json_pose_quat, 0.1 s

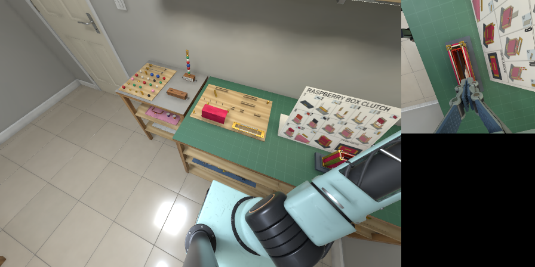R 487 -441 201, -1 1 -100, 100 1 -1, 0. Base. Camera -18 163 720, 48 21 -85, 40 -91 0
{"arm": {"position": [0.487, -0.441, 0.201], "rotation": [0.005, -0.704, -0.710, -0.001], "gripper": 0.000}, "base": [0.000, 0.000, 0.000]}

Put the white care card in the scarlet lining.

{"arm": {"position": [0.487, -0.441, 0.195]}}
